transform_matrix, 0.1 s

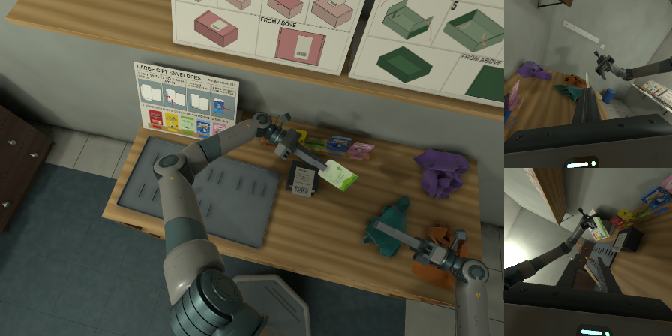R 550 29 261, -23 97 -11, 34 -2 -94, 40. L 592 282 244, 18 -98 -13, -82 -22 53, 0. Base. Camera 170 226 1131, 26 24 -93, 69 -72 1
right matrix: 0.914 0.338 -0.225 0.550 0.248 -0.024 0.969 0.029 0.322 -0.941 -0.106 0.261; gripper: 0.040
left matrix: 0.541 -0.822 0.177 0.592 -0.011 -0.217 -0.976 0.282 0.841 0.526 -0.127 0.244; gripper: 0.000
base: 0.000 0.000 0.000

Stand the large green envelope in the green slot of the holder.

right matrix: 0.913 0.339 -0.226 0.550 0.248 -0.023 0.968 0.029 0.323 -0.941 -0.105 0.261
left matrix: 0.224 -0.962 0.158 0.615 -0.227 -0.210 -0.951 0.294 0.948 0.177 -0.265 0.250
